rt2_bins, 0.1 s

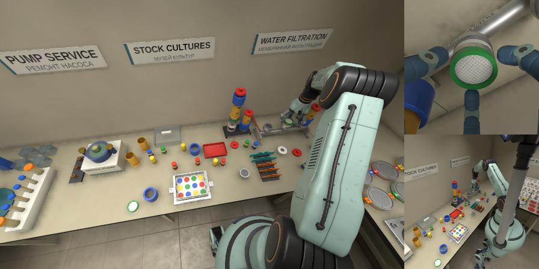R 515 -369 133, 1 0 -100, 91 42 1, 56, tips 0 -35 146, 32 19 146, -31 18 146. Base. Head -9 54. Camera 42 199 769, 58 -9 -81, -15 -99 0

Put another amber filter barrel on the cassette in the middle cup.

0 127 130 134 128 128 128 152 128 128 128 128 128 128 128 128 128 128 128 128 128 128
